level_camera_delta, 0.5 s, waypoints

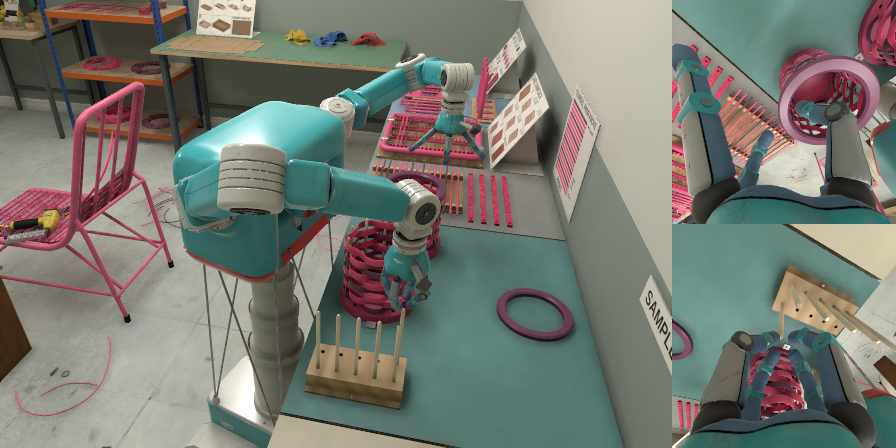R 139 657 752, 0 100 0, -83 0 56, 18, tips 0 -16 123, 16 0 123, 0 16 123, -15 0 123. L 309 599 1272, 0 100 -1, -21 -1 -98, 39, tips 0 26 123, 95 0 110, 0 -26 123, -95 0 109. Base. Camera 880, 1 54 84, 100 -2 0

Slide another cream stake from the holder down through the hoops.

R504517501500500500499t500500500i500500500m500500500r500500500 L500500500500500500501t500501500i502500498m500500500r498500498
